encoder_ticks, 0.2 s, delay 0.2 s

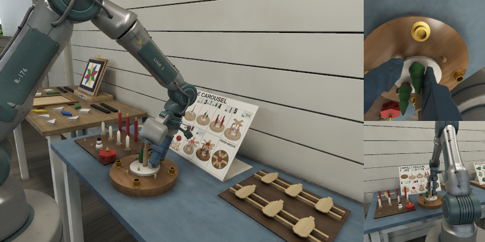R joints 28 26 107 5 66 -131, 426 -191 73, -24 22 -95, -96 -19 20, 38. Torso joints 59. Base. Camera -133 -573 442, 84 44 -31, 48 -87 7
2370,2341,3262,2105,2799,562,38,59,0,0,2048

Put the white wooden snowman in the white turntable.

2372,2320,3259,2103,2822,563,37,59,0,0,2048
